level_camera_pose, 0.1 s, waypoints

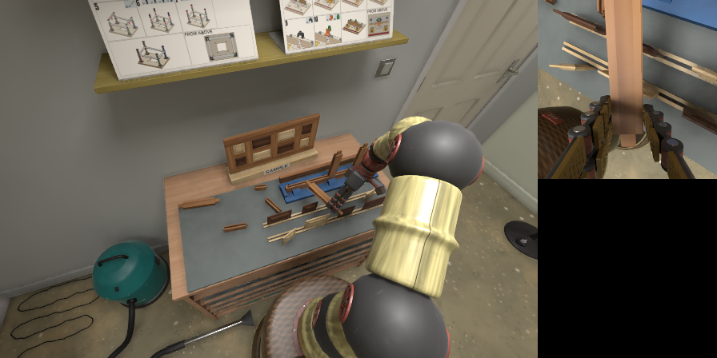R 260 765 470, -37 92 -16, 65 38 66, 35. Camera 945, 0 79 61, 100 0 0
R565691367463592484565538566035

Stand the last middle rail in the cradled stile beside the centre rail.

R562687373440580491578560515000
